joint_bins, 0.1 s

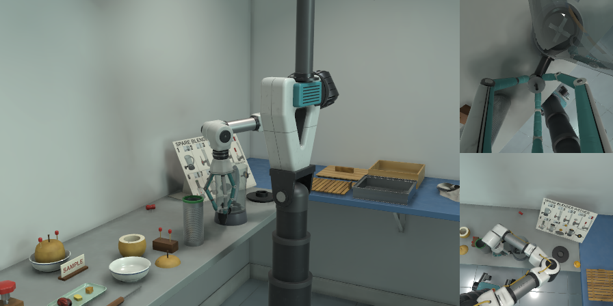R joints 62 47 -83 116 -116 90 52, 379 -145 89, 2 -8 -100, -96 -29 0, 35, tips 0 -24 199, 22 8 199, -19 16 199. Torso joints 465. Base. Camera -772 1390 716, 58 -79 -21, -81 -59 0

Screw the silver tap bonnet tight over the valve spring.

128 128 128 128 128 128 128 30 128 128 128 128 129 128 128 126 127 128 128 128 128
